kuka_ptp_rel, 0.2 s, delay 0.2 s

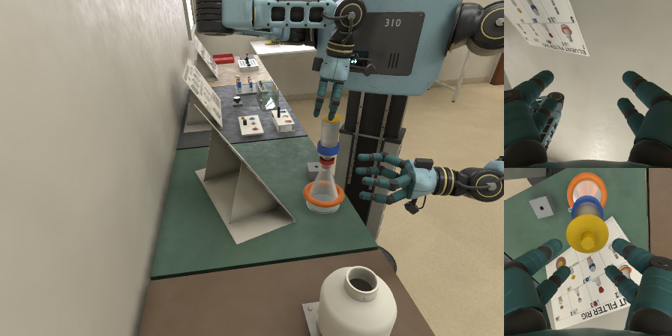R joints 102 26 -87 141 104 -96 97, 236 -72 321, 6 -14 -99, 95 31 1, 55, tips 19 -36 131, 19 35 131, -19 30 131, -19 -30 131. L joints 22 70 -68 119 15 30 -60, 373 76 239, 34 -94 0, 94 34 0, 76, tips 19 46 131, 19 -46 131, -19 -47 131, -19 46 131. Torso joints 783. Base. Camera 939 157 613, -70 -47 -54, -52 85 -6

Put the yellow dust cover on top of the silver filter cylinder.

R: PTP_REL {A1 1.73, A2 0.29, A3 0.45, A4 -7.67, A5 0.67, A6 -2.55, A7 -7.41}
R: GRIP(60.1)
L: PTP_REL {A1 0.07, A2 0.01, A3 -0.01, A4 0.00, A5 -0.02, A6 -0.02, A7 0.10}
L: GRIP(76.3)
